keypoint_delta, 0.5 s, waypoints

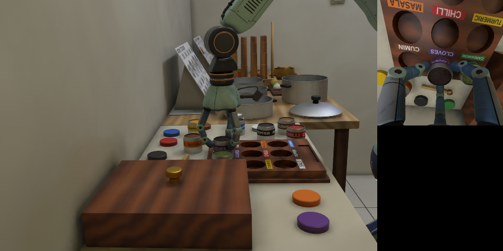R 72 304 912, -1 100 0, -47 0 -88, 47, tips 0 -32 146, 27 15 145, -28 16 146. Base. Camera 367, -2 27 96, 100 6 0

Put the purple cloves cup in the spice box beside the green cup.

R500513500503499507496499494t500496500i504502500m497502500 B500500500
